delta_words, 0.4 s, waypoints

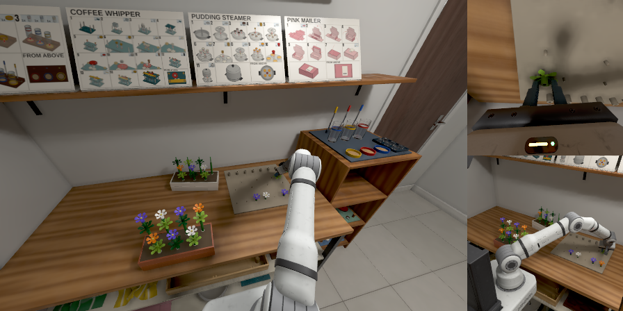R 312 728 834, -23 87 44, -88 1 -47, 26. Base. Camera 765, 0 56 83, 100 0 0

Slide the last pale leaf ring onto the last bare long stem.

R right 0 tipaway 0 close 26 B500500500
